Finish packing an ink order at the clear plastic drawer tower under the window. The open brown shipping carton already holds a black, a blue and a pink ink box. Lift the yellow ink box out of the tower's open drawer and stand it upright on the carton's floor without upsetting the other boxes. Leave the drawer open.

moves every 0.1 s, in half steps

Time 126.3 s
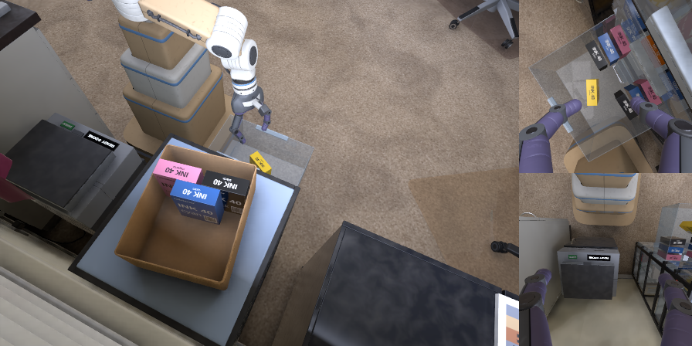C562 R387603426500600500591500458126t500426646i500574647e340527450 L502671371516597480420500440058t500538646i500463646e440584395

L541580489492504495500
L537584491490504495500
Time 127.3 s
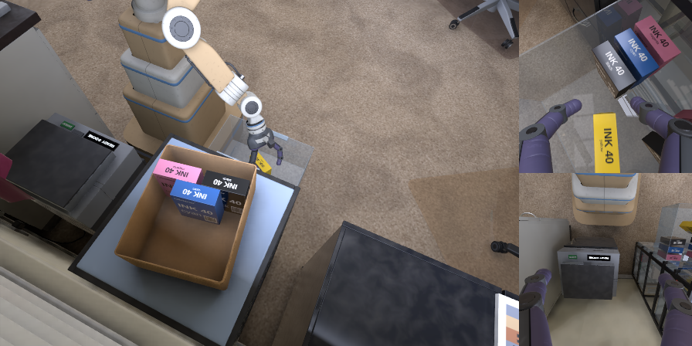C562 R387603426500600500591500458126t500426646i500574647e340527450 L516719372532584455418501443058t500538646i500463646e454619415

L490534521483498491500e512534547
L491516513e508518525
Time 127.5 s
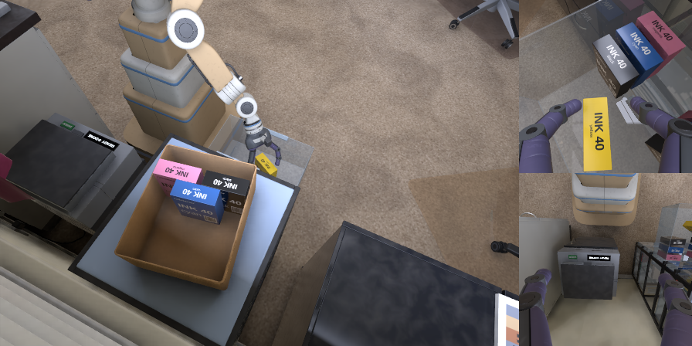C562 R386603426500600500591500458126t500426646i500574647e340527450 L515722373535580452419500442058t500538646i500463646e456622420

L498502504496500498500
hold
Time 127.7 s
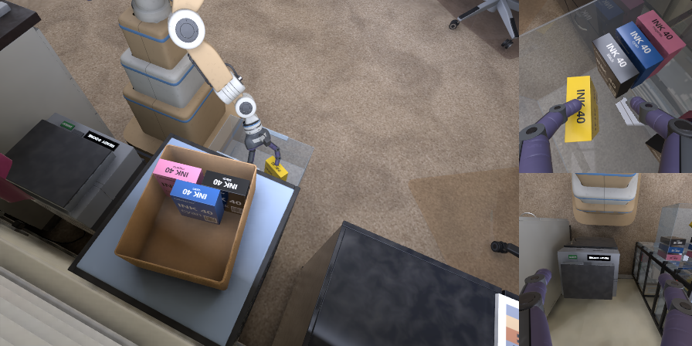C562 R387603426500600500591500458126t500426646i500574647e340527450 L515723373535580451419500442058t500538646i500463646e456623421

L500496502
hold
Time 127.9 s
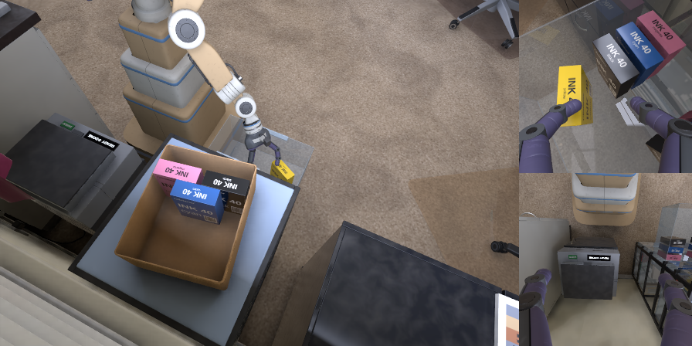C562 R387603426500600500591500458126t500426646i500574647e340527450 L515723374535580451419500442058t500538646i500463646e456623421

hold
L517492509500498500500
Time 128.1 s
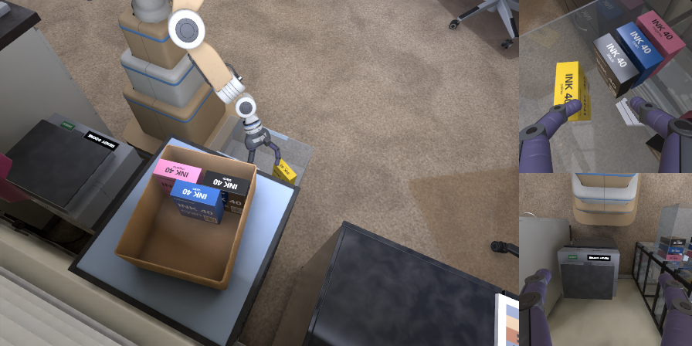C562 R387603426500600500591500458126t500426646i500574647e340527450 L515723374535580451419500442058t500538646i500463646e456623421

L535492517500496500500
L541508519500496500500e531518517
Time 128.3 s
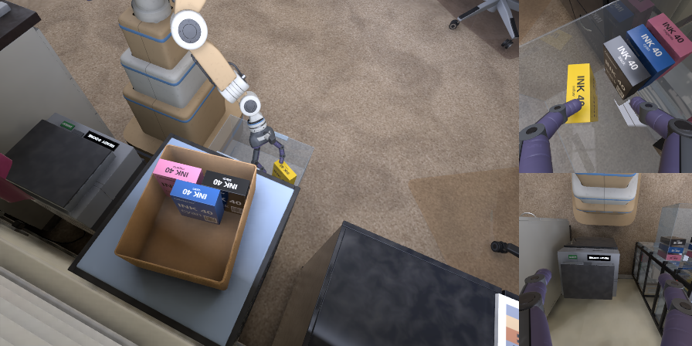C562 R387603426500600500591500458126t500426646i500574647e340527450 L520722376536580452420500440058t500538646i500463646e457624421

L540526521500496500500t500495500i500505500e548524524
L529532518502496502500e555518516
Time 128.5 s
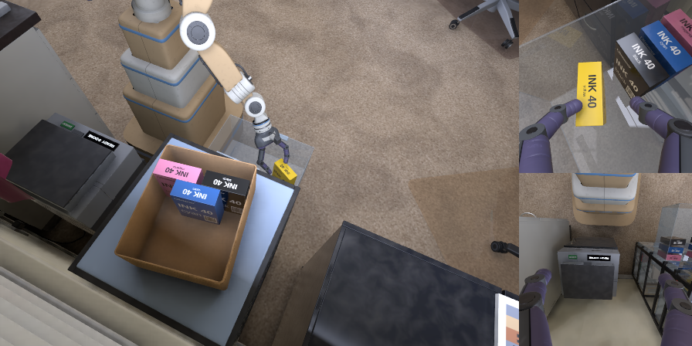C562 R386603426500600500591500458126t500426646i500574647e340527450 L525725378538579453421501439053t500536646i500466645e462626424

L513536513t500495500i500505501
L499536508t500499500i500500502
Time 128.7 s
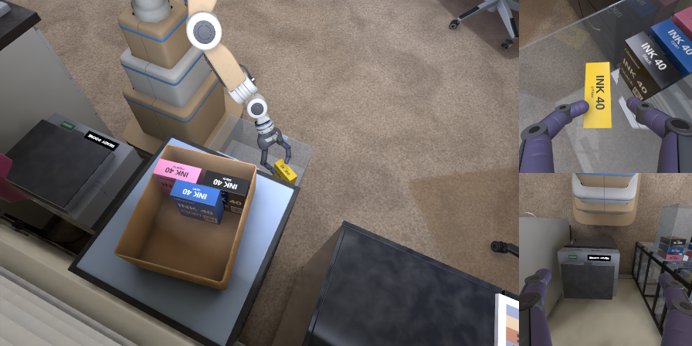C562 R386603426500600500591500458126t500426646i500574647e340527450 L527727378539579453421503439042t500533646i500475642e467627425

L493536507t500495499i500502503
L489534507t500491498i500505503
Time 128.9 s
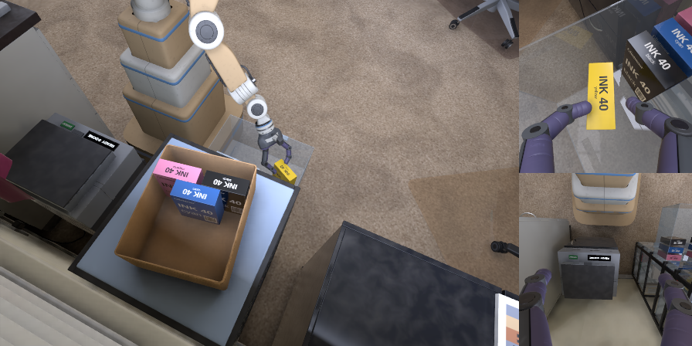C562 R386603426500600500591500458126t500426646i500574647e340527450 L527727378540579453421504439037t500531646i500477640e468628426

L485532507501500512500t500488498i500508503
Lt500490498i500508503
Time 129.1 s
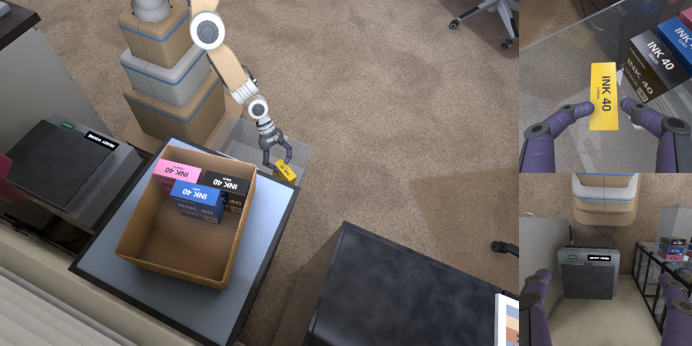C562 R386603426500600500591500458126t500426646i500574647e340527450 L528727379540579454421504438026t500524644i500481639e469628426

Lt500492499i500507504
Lt500494499i500506504
L480528504i500506504
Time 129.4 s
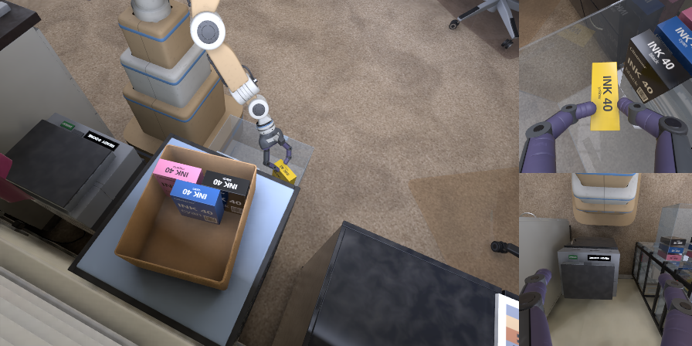C562 R386603426500600500591500458126t500426646i500574647e340527450 L528728378540579454421504439023t500522644i500482638e469628426

Lt500494498i500507504
hold
hold
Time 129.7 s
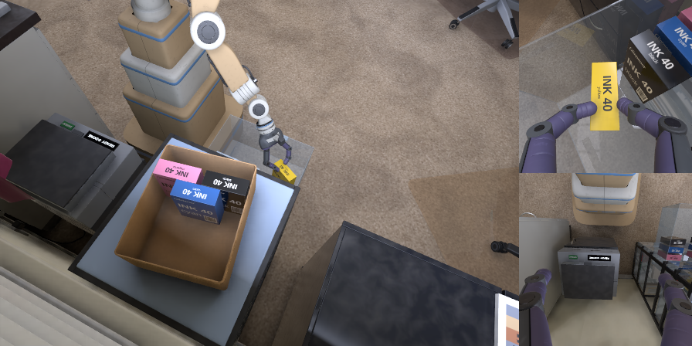C562 R386603426500600500591500458126t500426646i500574647e340527450 L528728378539579453421503439022t500522644i500483638e469628426

L490508505501500508500
L498490506500500506500
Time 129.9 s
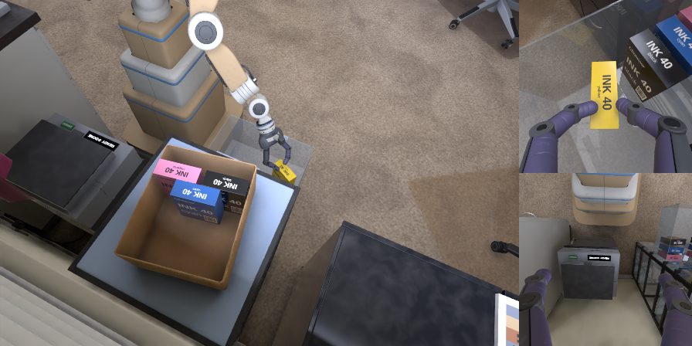C562 R386603426500600500591500458126t500426646i500574647e340527450 L528727379538580454421503439018t500519644i500485641e468627425

L504478502t500501500i500499504
L506472496498502504500t500513502i500485504
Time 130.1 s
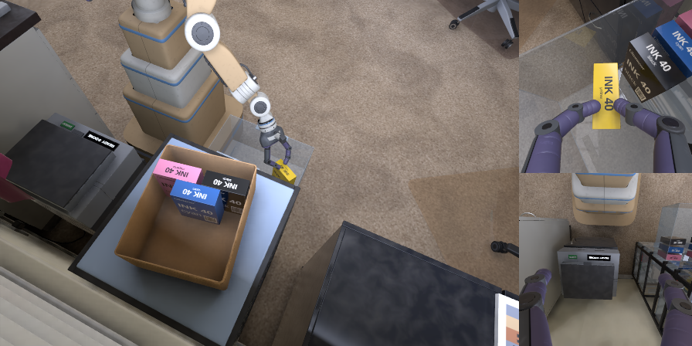C562 R387603426500600500591500458126t500426646i500574647e340527450 L528725379537580454421501439016t500519643i500486643e465627425

L507476493500504504500t500522503i500475504
L507486491i500477502
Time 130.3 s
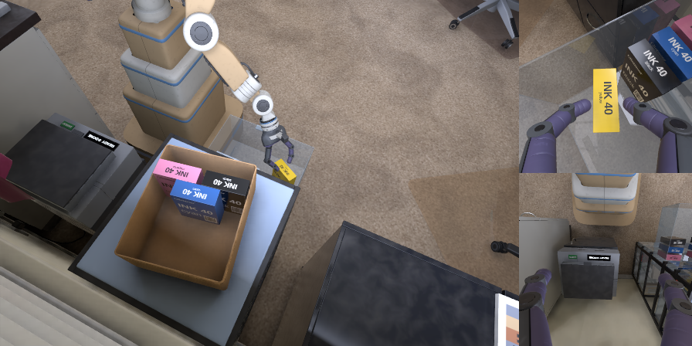C562 R387603426500600500591500458126t500426646i500574647e340527450 L529723378536581453420501440046t500533646i500470646e465626424

L505492492i500486501
Lt500504500
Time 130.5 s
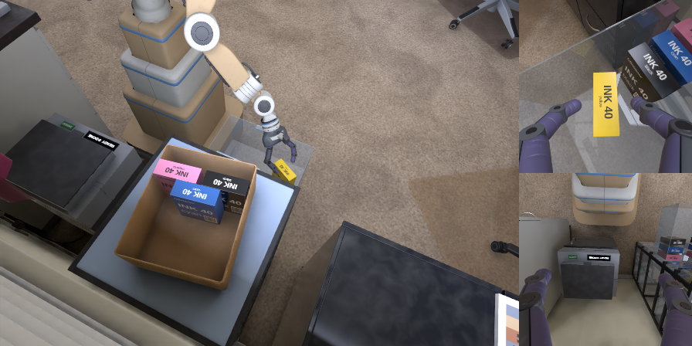C562 R387603426500600500591500458126t500426646i500574647e340527450 L529723377535581453420500440060t500539646i500462646e465626423

L500496502
Li500499500
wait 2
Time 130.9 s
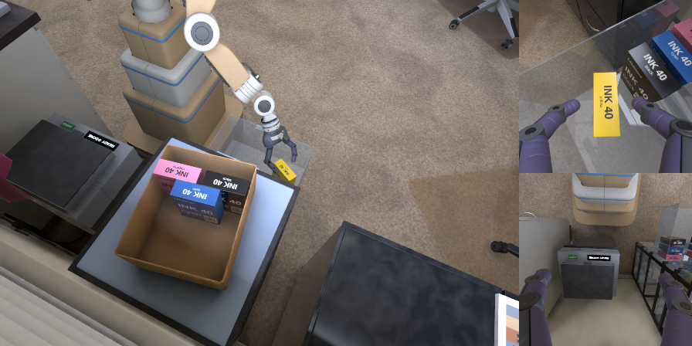C562 R387603426500600500591500458126t500426646i500574647e340527450 L530723377535581453420500440062t500540646i500461647e465626423

L498510500
L498522498
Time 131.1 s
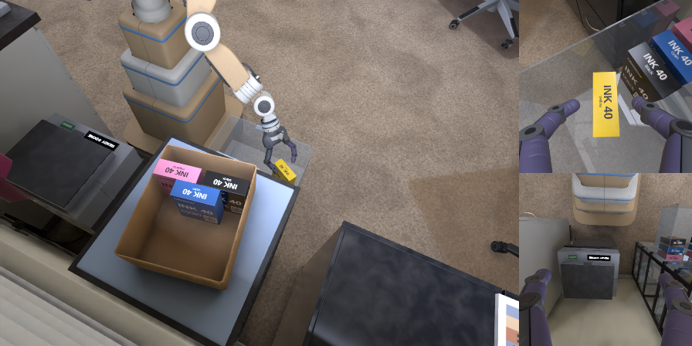C562 R386603426500600500591500458126t500426646i500574647e340527450 L529724377535581453420500440062t500540646i500461647e467627424

L500526500
L500524500
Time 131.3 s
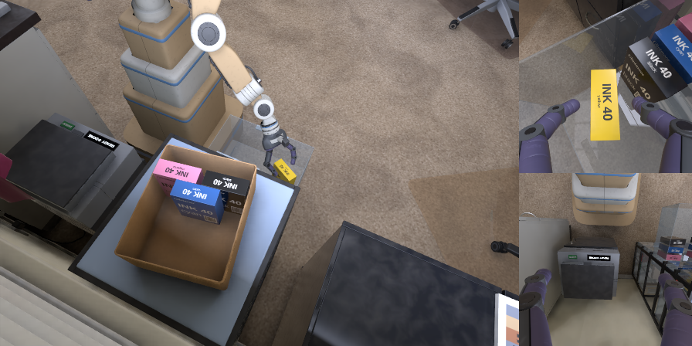C562 R387603426500600500591500458126t500426646i500574647e340527450 L530727376536581453420500440062t500540646i500461647e470627425

L500522502
L498516502
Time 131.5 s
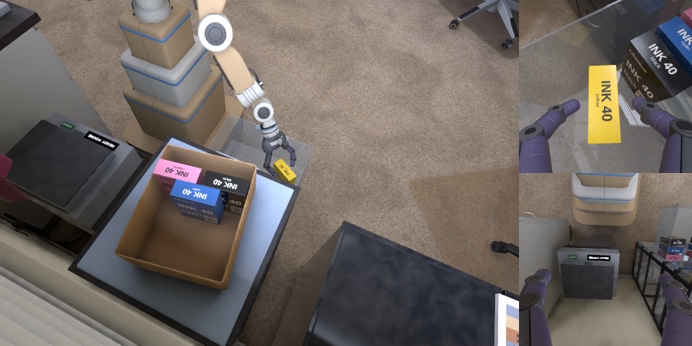C562 R387603426500600500591500458126t500426646i500574647e340527450 L530730376536581453420501440062t500540646i500461647e474628426

L498508502
L500504502500502500500
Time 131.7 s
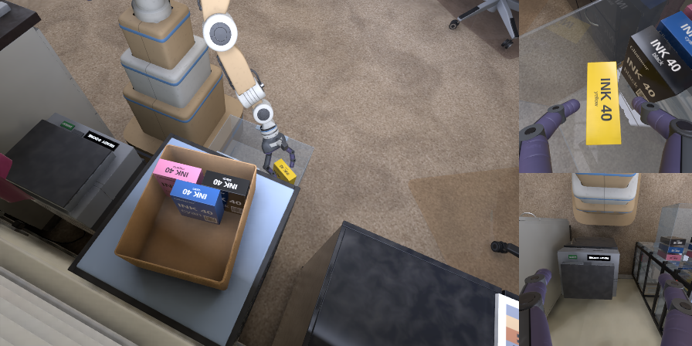C562 R387603426500600500591500458126t500426646i500574647e340527450 L529732376536581453420501440062t500540646i500461647e477628427

hold
hold
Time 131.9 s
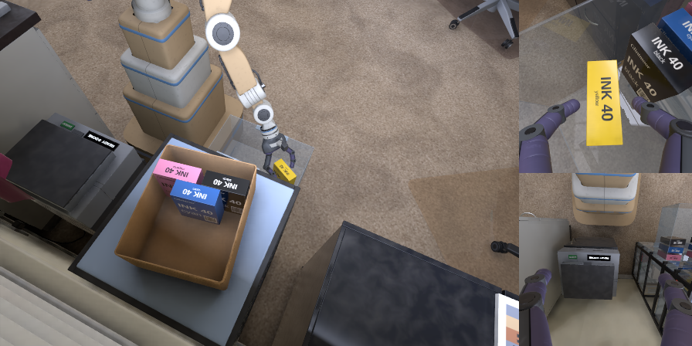C562 R387603426500600500591500458126t500426646i500574647e340527450 L529732376535581453419501441062t500540646i500461647e478628427

hold
Lt500495500i500505500
hold
